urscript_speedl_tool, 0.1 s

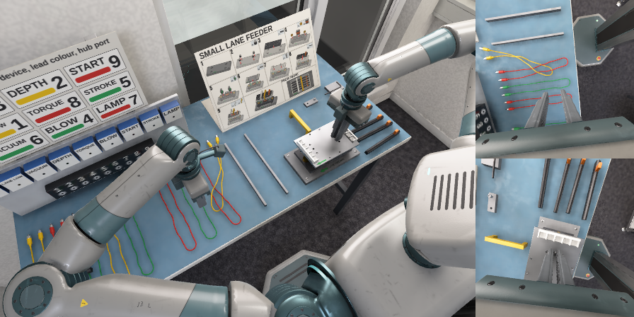R 314 809 585, 0 100 0, 57 0 -82, 9. L -143 736 326, 0 100 0, 50 0 -87, 32. Base. Camera 1775, -4 85 52, 100 4 0

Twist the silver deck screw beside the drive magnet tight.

speedl(in_tool([0.004, -0.004, 0.000, -0.04, 0.00, 0.00]), a=5) # right
rq_move(255) # right
speedl(in_tool([0.000, 0.000, 0.000, 0.00, 0.00, 0.00]), a=5) # left
rq_move(192) # left
set_base([0.000, 0.000, 0.00])
